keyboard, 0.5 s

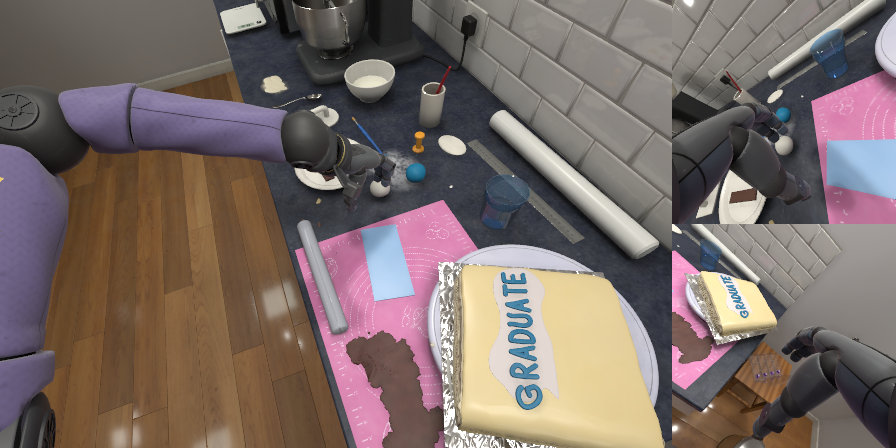R 41 340 -113, 0 100 0, 95 0 32, 83, tips 17 -11 104, 26 92 107, 7 92 107. L 5 474 417, 0 100 0, -70 0 -71, 66, tips 17 0 106, 26 -81 107, 7 -81 107. Camera 566, -9 80 59, 99 11 0

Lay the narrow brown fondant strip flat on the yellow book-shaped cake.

L> a30 f4 w48 q21 x1
